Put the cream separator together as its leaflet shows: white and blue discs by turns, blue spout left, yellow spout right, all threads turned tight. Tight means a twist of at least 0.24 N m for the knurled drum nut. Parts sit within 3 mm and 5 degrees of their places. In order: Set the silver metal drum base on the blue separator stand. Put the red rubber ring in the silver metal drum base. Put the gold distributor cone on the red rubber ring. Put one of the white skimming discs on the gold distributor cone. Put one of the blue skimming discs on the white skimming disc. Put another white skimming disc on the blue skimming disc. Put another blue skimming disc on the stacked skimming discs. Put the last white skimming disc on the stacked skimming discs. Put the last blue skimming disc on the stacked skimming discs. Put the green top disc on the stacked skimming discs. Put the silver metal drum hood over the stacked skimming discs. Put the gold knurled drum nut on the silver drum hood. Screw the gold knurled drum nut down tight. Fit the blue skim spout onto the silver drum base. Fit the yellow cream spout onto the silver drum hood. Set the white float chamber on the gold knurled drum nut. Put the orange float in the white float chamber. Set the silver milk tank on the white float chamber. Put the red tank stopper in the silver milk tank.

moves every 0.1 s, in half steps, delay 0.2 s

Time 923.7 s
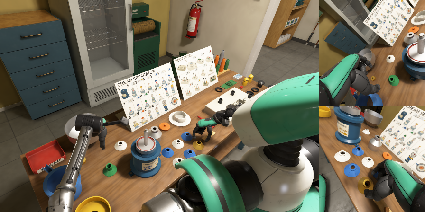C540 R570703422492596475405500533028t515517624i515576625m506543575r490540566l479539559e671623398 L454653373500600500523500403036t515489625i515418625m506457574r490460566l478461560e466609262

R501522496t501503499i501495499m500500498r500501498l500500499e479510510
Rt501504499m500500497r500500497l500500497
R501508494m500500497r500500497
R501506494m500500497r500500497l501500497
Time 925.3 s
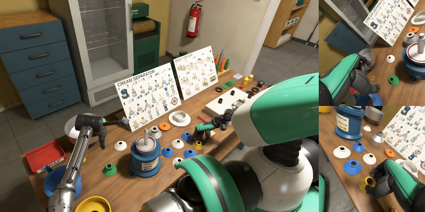C540 R569708422492596475405500533015t515526624i515568625m506544566r490542559l479541554e669625399 L454653373500600500523500403036t515489625i515418625m506457574r490460566l478461560e466609262

R492452492i500496499
R478434487
R464424480t500504499
R447418472t501504499e460468522
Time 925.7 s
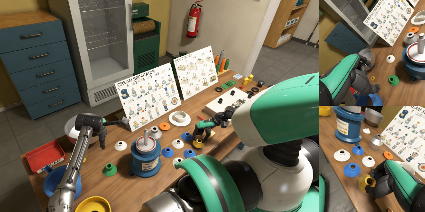C540 R568703422491596475406500533015t515525624i515567625m506544567r490541560l478541554e670623399 L454653373500600500523500403036t515489625i515418625m506457574r490460566l478461560e466609262

R438418468e452464524
R432418464e441466526
R430420464e441470524
R429424462e431470524
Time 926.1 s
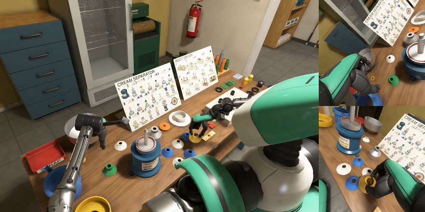C540 R559687417491597475406500533014t515526624i515567625m506544568r490541560l478541554e666616401 L454653373500600500523500403036t515489625i515418625m506457574r490460566l478461560e466609262

R426424463
R424426463
R425428461
R423430460
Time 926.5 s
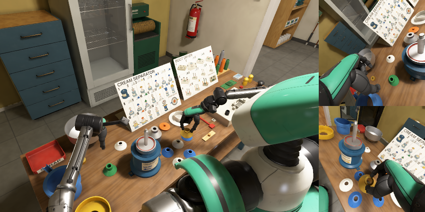C540 R544671411492597475406500533014t515526624i515567625m506544568r490541560l478541554e655608405 L454653373500600500523500403036t515489625i515418625m506457574r490460566l478461560e466609262

R421432460e413468505
R419434459
R419436459
R417440459
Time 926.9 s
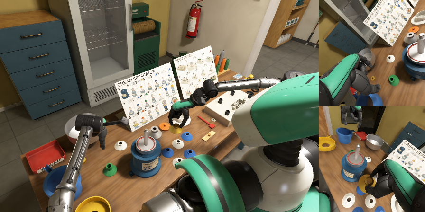C540 R528656404492596475406500533014t515526624i515567625m506544568r490541560l478541554e641601407 L454653373500600500523500403036t515489625i515418625m506457574r490460566l478461560e466609262

R415444459e407482485
R413452456e404482479
R415464457
R436498465
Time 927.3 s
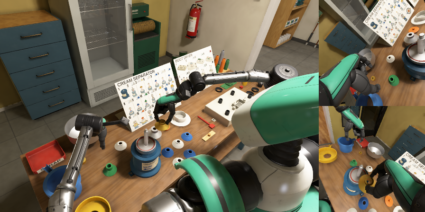C540 R511644396492596475406501533014t515526624i515567625m506544568r490541560l478541554e624594405 L454653373500600500523500403036t515489625i515418625m506457574r490460566l478461560e466609262

R460526479
R484530490t499504499i501496499
hold
hold
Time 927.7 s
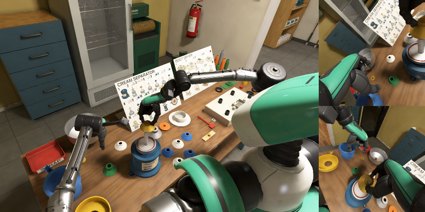C540 R497642390492597475406501533014t515526624i515567625m506544568r490541560l478541554e611593401 L454653373500600500523500403036t515489625i515418625m506457574r490460566l478461560e466609262

hold
hold
R502506500498500500500
R503510505494500499500
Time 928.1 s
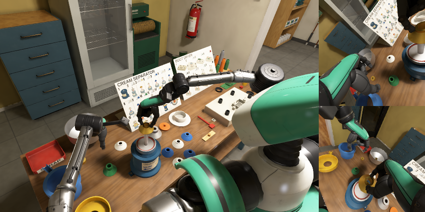C540 R497644390491596475406500533014t514526624i516567625m506544568r490541560l478541554e610593401 L454653373500600500523500403036t515489625i515418625m506457574r490460566l478461560e466609262

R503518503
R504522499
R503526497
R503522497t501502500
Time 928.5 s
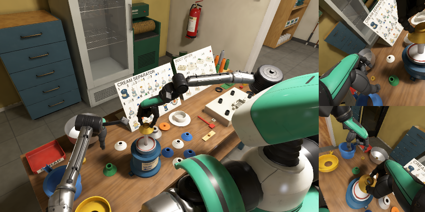C540 R497645391492596473406501533014t514526624i516567625m506544568r490541560l478541554e610595401 L454653373500600500523500403036t515489625i515418625m506457574r490460566l478461560e466609262

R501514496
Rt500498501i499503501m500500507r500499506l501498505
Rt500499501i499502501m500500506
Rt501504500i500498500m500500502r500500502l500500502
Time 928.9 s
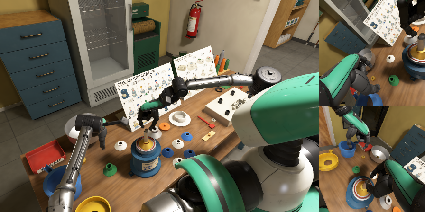C540 R497649391492596473406502533009t515530623i516563624m506544568r490541560l478541554e610597402 L454653373500600500523500403036t515489625i515418625m506457574r490460566l478461560e466609262

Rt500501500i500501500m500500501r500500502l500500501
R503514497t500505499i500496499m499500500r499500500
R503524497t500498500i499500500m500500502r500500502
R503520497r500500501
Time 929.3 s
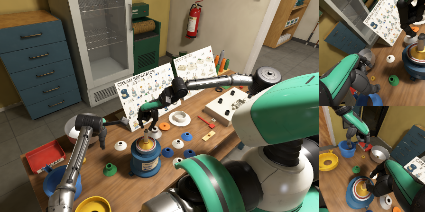C540 R497649391492596473406501533009t515531624i516565625m507544573r490540565l479539559e610597402 L454653373500600500523500403036t515489625i515418625m506457574r490460566l478461560e466609262

Ri500501501m500500501
hold
R503500497t500494500i500506500 L503502497
R503500497t500489500i500511500
R503498497t500484500i500516500
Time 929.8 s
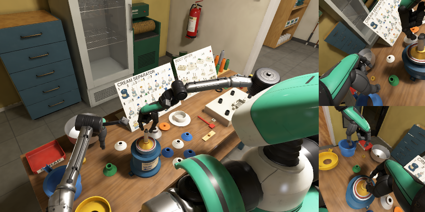C540 R497652391492596473406502533010t515529624i515565626m506543574r490540566l479539559e610598402 L454653373500600500523500403036t515489625i515418625m506457574r490460566l478461560e466609262

R503496497t500487500i500512500
R503488497
R501474496
R505458497
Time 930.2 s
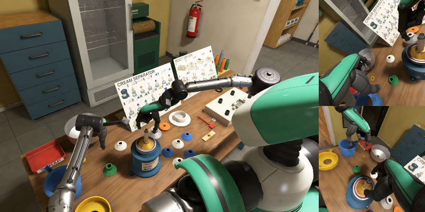C540 R497652391492596473406502533034t515513624i515581625m506543574r490540566l479539559e610598402 L454653373500600500523500403036t515489625i515418625m506457574r490460566l478461560e466609262

R515450497
R533462499
R560502499e548500515
R578544499e565514521
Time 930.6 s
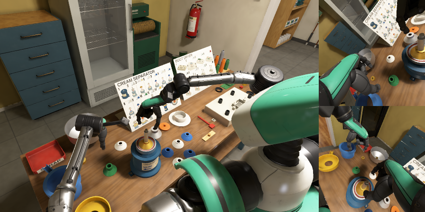C540 R499643391492596473406501533037t515511624i515582625m506543574r490540566l479539559e611596402 L454653373500600500523500403036t515489625i515418625m506457574r490460566l478461560e466609262

R584568502502500500500
R580578501
R574584500
R570588499
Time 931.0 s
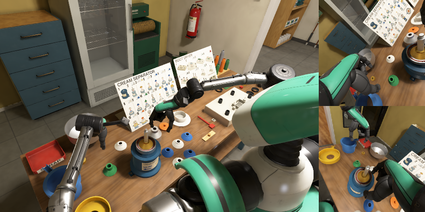C540 R513651391491596474406500533037t515511624i515582625m506543574r490540566l479539559e624595405 L454653373500600500523500403036t515489625i515418625m506457574r490460566l478461560e466609262

R566590498e547538508
R564592498502500498500e538542506
R560594497e534544505
R556596498e530552505
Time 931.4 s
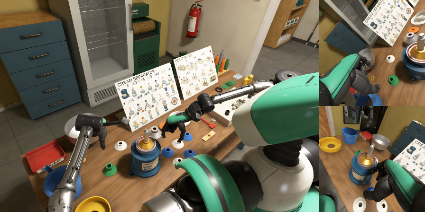C540 R527669392491596474406500533037t515511624i515582625m506543574r490540566l479539559e636602407 L454653373500600500523500403036t515489625i515418625m506457574r490460566l478461560e466609262

R549596499e524552501
R540592497502500500500e518554500
R528584496e504548501
R515566495
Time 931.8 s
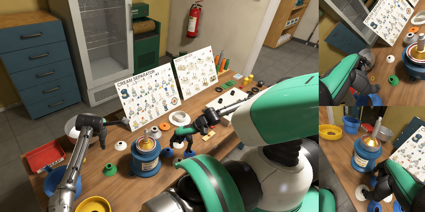C540 R537688392492596475406500533037t515511624i515582625m506543574r490540566l479539559e644610408 L454653373500600500523500403036t515489625i515418625m506457574r490460566l478461560e466609262

R507536497
R503512497
hold
L501500496
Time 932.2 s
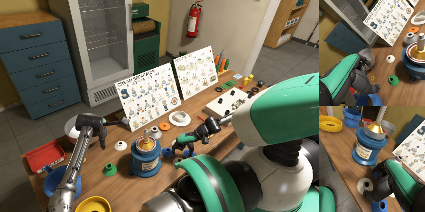C540 R540698392491597475406500533037t515511624i515582625m506543574r490540566l479539559e645618408 L454653374500600500523500403036t515489625i515418625m506457574r490460566l478461560e466609262

R501504494t500503500i500498500
R499522496t500508500i500493500
R498544498t500513500i500488500
R501556496t500511500i500488500
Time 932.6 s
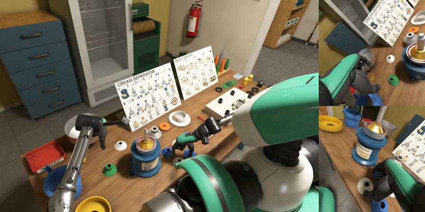C540 R540699392491597476406500533035t515512624i515581625m506543574r490540566l479539559e645618408 L454653373500600500523500403036t515489625i515418625m506457574r490460566l478461560e466609262

R501554496t500510500i500490500
R501540496t500504500i500495500
R501526496t500502500i500496500
R503516497i500496499r500500499
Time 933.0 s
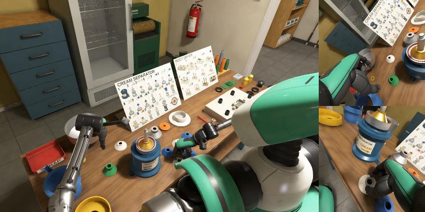C540 R540709392492597475406500533016t515525624i515568626m506543574r490540566l479539559e644625407 L454653373500600500523500403036t515489625i515418625m506457574r490460566l478461560e466609262

Rt499504499i500495499m500500497r500500497l500501498
Rl501500497
R505510495m500500497r500500497l501500497
Rm500500497r500500497l500500498
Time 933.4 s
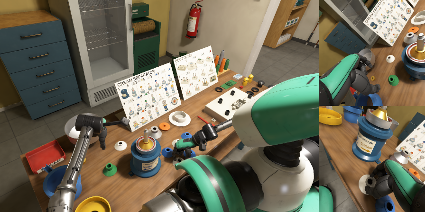C540 R539709393491597476406499533016t516524624i515567625m506544572r490540564l479539558e643626407 L454653373500600500523500403036t515489625i515418625m506457574r490460566l478461560e466609262

R505508495
R505506495m500500497r500501498l500501498
R503504497
R503502497t500505499m500501498r500501498
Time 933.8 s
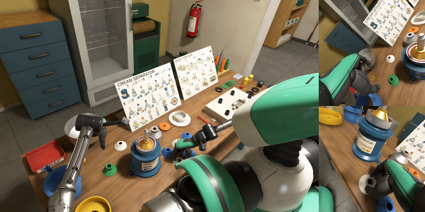C540 R539709392491597476406499533016t515524624i515567625m506544569r490540561l479539555e643626407 L454653373500600500523500403036t515489625i515418625m506457574r490460566l478461560e466609262

R503500497l500501499
R505498495m500500499
R503496495t499503499i500497499e487486503
R501494494m500500501l500500501
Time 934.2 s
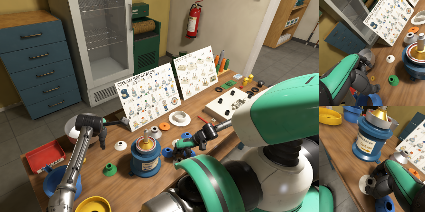C540 R539709393491597476406500533016t515524624i515567625m506545567r490541559l479541554e644626407 L454653373500600500523500403036t515489625i515418625m506457574r490460566l478461560e466609262

R501490494t500503500m500500501r500500501
R501474494t501504500i501496500
R499452496
R491430496
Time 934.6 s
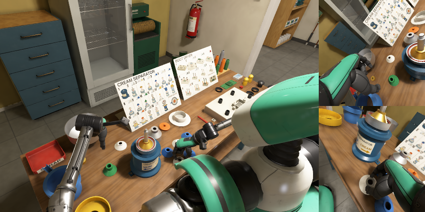C540 R540707392491597476406500533016t514524624i515566625m506544567r490541560l478541554e644624407 L454653373500600500523500403036t515489625i515418625m506457574r490460566l478461560e466609262

R483414494t500505499i500494498m500500501e487442503
R473404492e477436503
R465396492e469434501
R459398493
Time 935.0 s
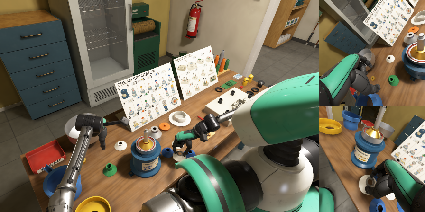C540 R537692393491597476406500533015t515525624i515566625m506544568r490541560l478541554e644616408 L454653373500600500523500403036t515489625i515418625m506457574r490460566l478461560e466609262

R452394493
R448400493
R445400490e452462493
R441404491
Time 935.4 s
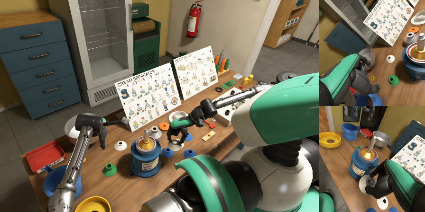C540 R528671392491597476406500533015t515525624i515566625m507544568r490541560l478541554e639604408 L454653374500600500523500403036t515489625i515418625m506457574r490460566l478461560e466609262

R436404492
R432410493
R428414492
R420434492e418490482
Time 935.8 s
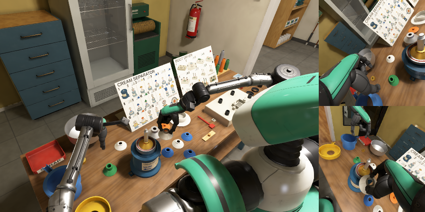C540 R516651391492597475406500533015t515525624i515566625m506544568r490541560l478541554e629595406 L454653373500600500523500403036t515489625i515418625m506457574r490460566l478461560e466609262

R416462490
R434504492
R466544495
R492548498
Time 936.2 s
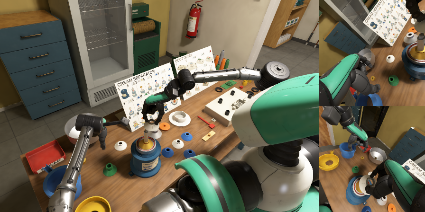C540 R499639390492596475406501533015t515525624i515566625m506544568r490541560l478541554e614591402 L454653373500600500523500403036t515489625i515418625m506457574r490460566l478461560e466609262

R502526498
hold
hold
hold
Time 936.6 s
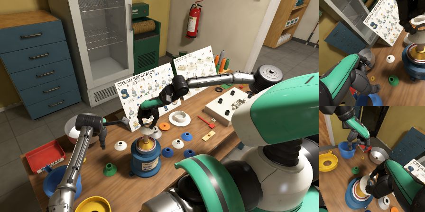C540 R497646390492597475406500533014t515526624i515565625m507544568r490541560l478541554e610595401 L454653374500600500523500403036t515489625i515418625m506457574r490460566l478461560e466609262

R498512491509500498500
R495522487513500495500
R497524485511500494500
R500520492
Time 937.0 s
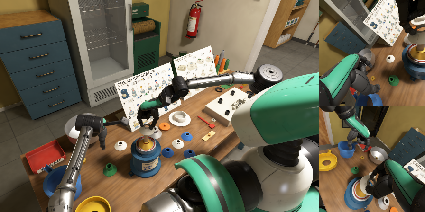C540 R496647389492597478406500533014t515526624i515565625m507544568r490541560l478541554e609594401 L454653374500600500523500403036t515489625i515418625m506457574r490460566l478461560e466609262

R503518497502500500500e490510500
R503518497e496512501
R503516497
R501516496
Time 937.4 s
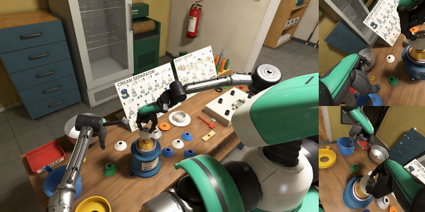C540 R496651388494598482406500533014t515526624i515565625m506544568r490541560l478541554e607593400 L454653373500600500523500403036t515489625i515418625m506457574r490460566l478461560e466609262

R503516497
hold
hold
Ri500497500
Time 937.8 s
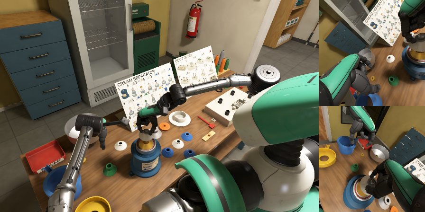C540 R496654388494598482406500533014t515526624i515565625m506544568r490541560l478541554e607594400 L454653373500600500523500403036t515489625i515418625m506457574r490460566l478461560e466608262

hold
hold
R500524498
R500548498
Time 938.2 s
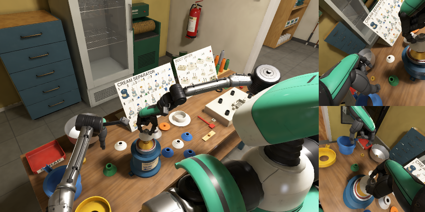C540 R496654388494598482406500533013t515526624i515565625m507544568r490541560l478541554e607594400 L454653373500600500523500403036t515489625i515418625m506457574r490460566l478461560e466608262

R503560497
R503554497
R503546495
R503542495e487526501
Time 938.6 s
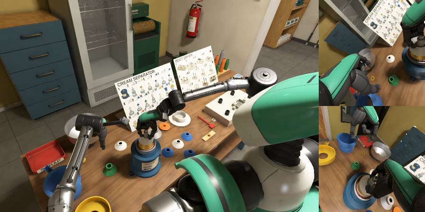C540 R496662389494598482406500533014t516526624i515565625m507544566r490541560l478541554e606597400 L454653373500600500523500403036t515489625i515418625m506457574r490460566l478461560e466608262

R501522496
R500510498
hold
Rt498505499i501495499
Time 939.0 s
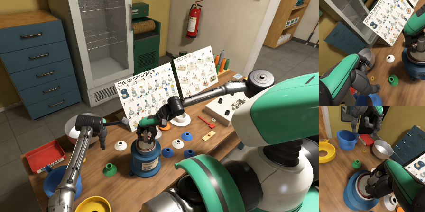C540 R496668388494598482406500533014t516526624i515565625m506544568r490541560l478541554e605600401 L454653373500600500523500403036t515489625i515418625m506457574r490460566l478461560e466609262

Rt498506499i501494499
R503504497t499503499i500497499
R503502497t501500500i499500500
R503500497t500499500i499501500
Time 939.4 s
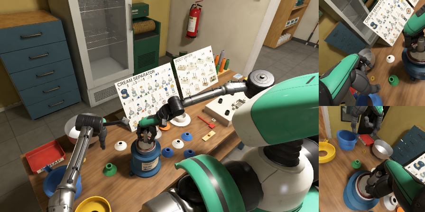C540 R496668388494598482406500533014t516526624i515565626m506544568r490541560l478541554e605600400 L454653373500600500523500403036t515489625i515418625m506457574r490460566l478461560e466609262

R502496498t500498500i500502500
R502486498t500497500i500503500
R503468497t500497500i500503500
R503446497t500492500i500510500m500500502r500500502l500500502
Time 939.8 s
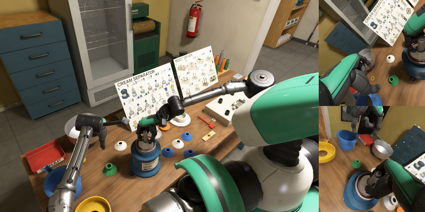C540 R496667388494598482406500533017t516524624i515567626m506544568r490541560l478541554e605600400 L454653373500600500523500403036t515489625i515418625m506457574r490460566l478461560e466609262

R503430497t499487500i500514500m500499504
R504416499t499490501m500499504r499500503e503480497
R510406502t499495500m500500504l500500502e511474496
R526438514498500500500r500500502e523492507
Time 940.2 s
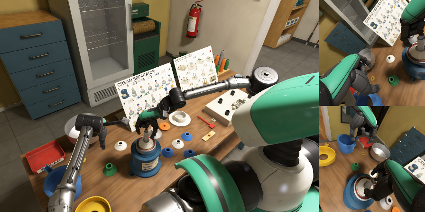C540 R496656388494598482406500533033t515514624i515579626m506543571r490541562l478541556e606596400 L454653373500600500523500403036t515489625i515418625m506457574r490460566l478461560e466609262

R549502529r500500502e544520522
R567568539496500501500l500499501e554546533
R568588544r500499501e559554531
R565596541496500501500r500499501l501499501e552556526
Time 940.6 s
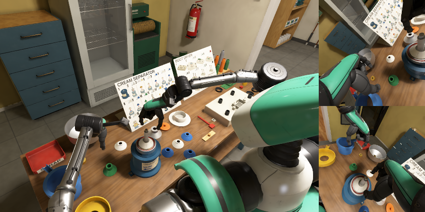C540 R502649392494598481406500533037t515511624i515582626m506544574r490541565l478541558e612592401 L454653373500600500523500403036t515489625i515418625m506457574r490460566l478461560e466609262

R558598535
R554600533498500502500
R553602530498500502500
R549604529496500501500
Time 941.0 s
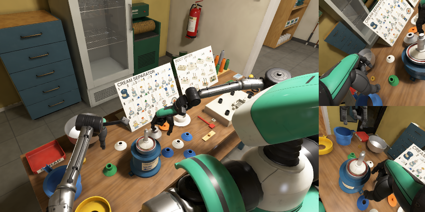C540 R514667401493597479406500533037t515511624i515582626m506544574r490540566l479539559e624600406 L454653373500600500523500403036t515489625i515418625m506457574r490460566l478461560e466609262

R543604526e517564506
R535600518498500502500e508558502
R523588509
R512562501
